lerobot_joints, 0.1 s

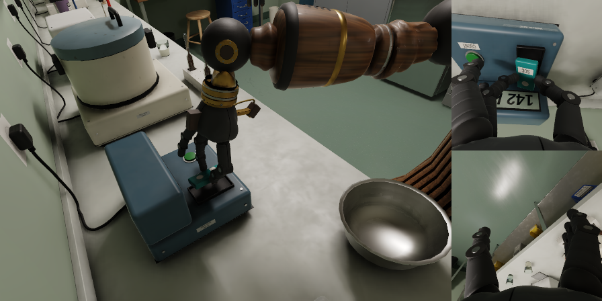R joints 53 0 62 0 -114 -90, 699 -238 234, 0 0 -100, 0 100 0, 126, tips 0 -75 145, 23 74 147, 0 74 147, -23 74 147. L joints 40 26 56 12 -84 -59, 679 538 119, 21 20 -96, -71 70 0, 24, tips 0 21 143, 23 -77 145, 0 -20 146, -23 -77 145. Torso joints 917. Camera 515 884 501, 25 -70 -66, -96 -24 -11
{"right_j1.pos": 52.6, "right_j2.pos": 0.1, "right_j3.pos": 61.5, "right_j4.pos": 0.1, "right_j5.pos": -114.1, "right_j6.pos": -89.9, "right_grip.pos": 100, "right_thumb_x.pos": 0.0, "right_thumb_y.pos": -75.3, "right_thumb_z.pos": 145.1, "right_index_x.pos": 23.0, "right_index_y.pos": 73.6, "right_index_z.pos": 146.7, "right_middle_x.pos": 0.0, "right_middle_y.pos": 73.6, "right_middle_z.pos": 146.7, "right_ring_x.pos": -23.0, "right_ring_y.pos": 73.6, "right_ring_z.pos": 146.7, "left_j1.pos": 39.9, "left_j2.pos": 26.2, "left_j3.pos": 55.8, "left_j4.pos": 11.5, "left_j5.pos": -83.6, "left_j6.pos": -59.3, "left_grip.pos": 19, "left_thumb_x.pos": 0.0, "left_thumb_y.pos": 21.3, "left_thumb_z.pos": 142.9, "left_index_x.pos": 23.0, "left_index_y.pos": -77.2, "left_index_z.pos": 144.9, "left_middle_x.pos": 0.0, "left_middle_y.pos": -20.4, "left_middle_z.pos": 146.4, "left_ring_x.pos": -23.0, "left_ring_y.pos": -77.2, "left_ring_z.pos": 144.9, "t1.pos": 917.5}

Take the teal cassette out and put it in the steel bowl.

{"right_j1.pos": 52.6, "right_j2.pos": 0.1, "right_j3.pos": 61.6, "right_j4.pos": 0.0, "right_j5.pos": -114.2, "right_j6.pos": -90.0, "right_grip.pos": 100, "right_thumb_x.pos": 0.0, "right_thumb_y.pos": -75.3, "right_thumb_z.pos": 145.1, "right_index_x.pos": 23.0, "right_index_y.pos": 73.6, "right_index_z.pos": 146.8, "right_middle_x.pos": 0.0, "right_middle_y.pos": 73.6, "right_middle_z.pos": 146.8, "right_ring_x.pos": -23.0, "right_ring_y.pos": 73.6, "right_ring_z.pos": 146.8, "left_j1.pos": 39.9, "left_j2.pos": 26.3, "left_j3.pos": 56.5, "left_j4.pos": 11.7, "left_j5.pos": -84.3, "left_j6.pos": -59.2, "left_grip.pos": 7, "left_thumb_x.pos": 0.0, "left_thumb_y.pos": 2.3, "left_thumb_z.pos": 134.7, "left_index_x.pos": 23.0, "left_index_y.pos": -77.3, "left_index_z.pos": 144.8, "left_middle_x.pos": 0.0, "left_middle_y.pos": 15.6, "left_middle_z.pos": 127.4, "left_ring_x.pos": -23.0, "left_ring_y.pos": -77.3, "left_ring_z.pos": 144.8, "t1.pos": 917.5}
